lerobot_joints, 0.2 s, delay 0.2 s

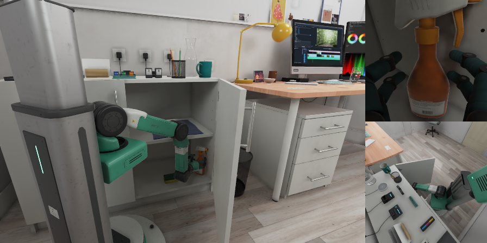R joints 16 106 74 -13 -87 90, 698 -131 222, 100 -7 -5, -7 -100 0, 70, tips 19 -43 146, 18 43 147, -18 43 147, -18 -43 147. Torso joints 390. Camera -349 -516 852, 86 43 -30, 45 -89 1
{"j1.pos": 16.4, "j2.pos": 106.0, "j3.pos": 73.6, "j4.pos": -12.5, "j5.pos": -86.7, "j6.pos": 90.2, "grip.pos": 55, "thumb_x.pos": 18.5, "thumb_y.pos": -43.3, "thumb_z.pos": 146.4, "index_x.pos": 18.4, "index_y.pos": 42.6, "index_z.pos": 146.6, "middle_x.pos": -18.4, "middle_y.pos": 42.7, "middle_z.pos": 146.8, "ring_x.pos": -18.4, "ring_y.pos": -43.0, "ring_z.pos": 146.9, "t1.pos": 389.9}

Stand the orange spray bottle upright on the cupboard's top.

{"j1.pos": 16.2, "j2.pos": 106.1, "j3.pos": 72.0, "j4.pos": -12.2, "j5.pos": -85.1, "j6.pos": 90.5, "grip.pos": 55, "thumb_x.pos": 18.5, "thumb_y.pos": -41.1, "thumb_z.pos": 146.4, "index_x.pos": 18.4, "index_y.pos": 40.6, "index_z.pos": 146.5, "middle_x.pos": -18.4, "middle_y.pos": 40.6, "middle_z.pos": 146.8, "ring_x.pos": -18.4, "ring_y.pos": -40.9, "ring_z.pos": 146.9, "t1.pos": 389.9}
